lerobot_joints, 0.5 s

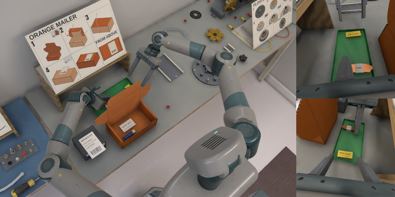R joints 72 45 -78 70 -66 75 -79, 688 -262 77, -6 59 -81, 99 11 0, 84. L joints 64 17 -76 72 -91 52 -38, 712 -86 29, 10 -66 -74, -99 -15 0, 0. Torso joints 708. Base. Camera 41 347 1360, 34 -39 -86, -64 -76 9
{"right_j1.pos": 71.9, "right_j2.pos": 45.2, "right_j3.pos": -78.2, "right_j4.pos": 70.1, "right_j5.pos": -66.0, "right_j6.pos": 74.8, "right_j7.pos": -78.8, "right_grip.pos": 66, "left_j1.pos": 64.5, "left_j2.pos": 16.9, "left_j3.pos": -75.8, "left_j4.pos": 71.9, "left_j5.pos": -91.2, "left_j6.pos": 52.1, "left_j7.pos": -37.6, "left_grip.pos": 0, "t1.pos": 707.5, "forward.pos": 0.0, "left.pos": 0.0, "turn_left.pos": 0.0}

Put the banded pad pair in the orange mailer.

{"right_j1.pos": 71.8, "right_j2.pos": 45.2, "right_j3.pos": -78.2, "right_j4.pos": 70.0, "right_j5.pos": -65.9, "right_j6.pos": 74.8, "right_j7.pos": -78.9, "right_grip.pos": 66, "left_j1.pos": 63.4, "left_j2.pos": 23.0, "left_j3.pos": -75.0, "left_j4.pos": 77.2, "left_j5.pos": -90.0, "left_j6.pos": 52.8, "left_j7.pos": -38.9, "left_grip.pos": 0, "t1.pos": 707.5, "forward.pos": 0.1, "left.pos": 0.0, "turn_left.pos": 0.0}
